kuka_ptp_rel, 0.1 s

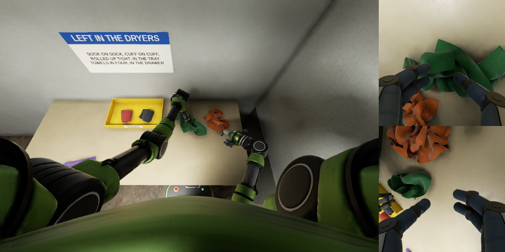R joints 28 -21 112 67 -73 98, 418 -220 981, 35 33 -88, -64 -60 -48, 36, tips 0 -27 145, 12 26 147, -12 26 147. L joints -19 29 54 -17 -73 -120, 595 35 920, -28 -21 -94, 74 57 -35, 36, tips 0 27 145, 12 -26 147, -12 -26 147. Torso joints 798. Base. Head 0 63. Camera 97 -1 1784, 45 0 -89, 0 -100 0

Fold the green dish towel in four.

R: GRIP(35.5)
L: PTP_REL {A1 0.07, A2 0.02, A3 -0.24, A4 -0.01, A5 0.23, A6 -0.01}
L: GRIP(35.7)
